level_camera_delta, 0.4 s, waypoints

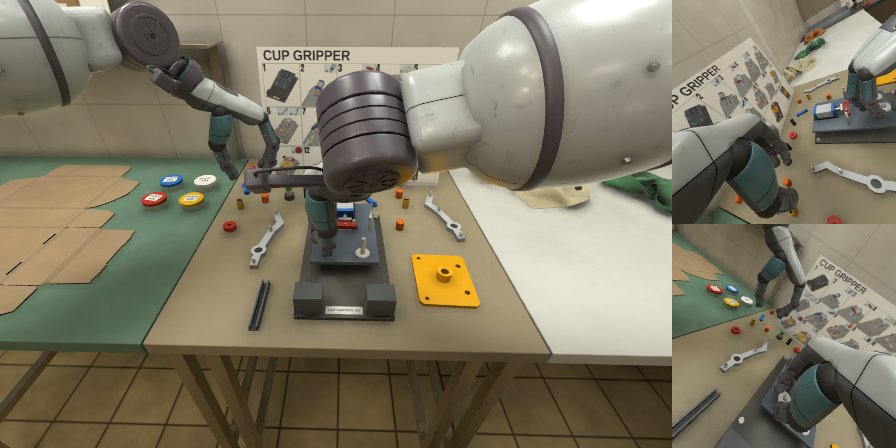R -18 318 388, -2 100 5, -15 -6 99, 13, tips 22 40 153, 33 70 154, 9 76 155. L -172 276 562, 0 100 0, -83 0 -55, 45, tips 22 -25 153, 34 -91 155, 9 -90 154. Base. Camera 391, 0 60 80, 100 0 0

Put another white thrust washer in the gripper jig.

R500515500500500500487t501511497i499493498m500496498 L500500500500500500501t500501500m500500500
